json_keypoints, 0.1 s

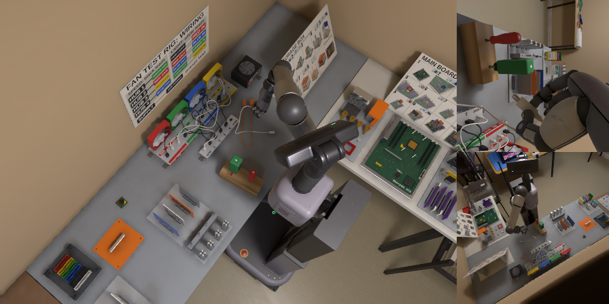R 365 -198 1118, 43 20 -88, -48 87 -3, 0, tips 16 33 90, 15 50 92, 5 38 52, -8 36 47. Base. Camera 73 456 2443, 19 -31 -93, -79 -61 5
{"arm": {"points": [313.7, -222.5, 1223.4, 369.7, -207.0, 1117.9, 360.0, -189.5, 1117.3], "thumb": [16.0, 32.6, 90.2], "index": [15.1, 49.9, 91.9], "middle": [5.3, 37.7, 52.4], "ring": [-8.5, 36.0, 47.1]}, "base": [0.0, 0.0, 0.000]}

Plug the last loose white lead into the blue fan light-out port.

{"arm": {"points": [363.0, -230.2, 1181.4, 442.7, -223.5, 1091.3, 437.0, -204.3, 1090.0], "thumb": [20.2, 59.6, 65.4], "index": [24.3, 19.1, 59.3], "ring": [-8.5, 36.0, 47.2]}, "base": [0.0, -0.1, 0.000]}
